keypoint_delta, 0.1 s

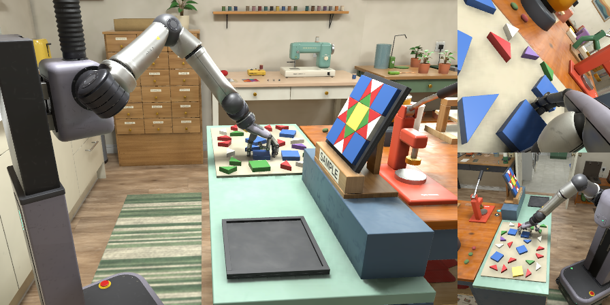R 108 448 1159, 0 100 0, 100 0 -4, 70, tips 13 -2 105, 20 81 106, 5 81 105, -8 33 56. Base. Camera 1269, 0 36 93, 100 0 0

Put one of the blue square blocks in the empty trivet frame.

R500498500504500499495500500t500503500i500498500m500496500r500500500 B500500500
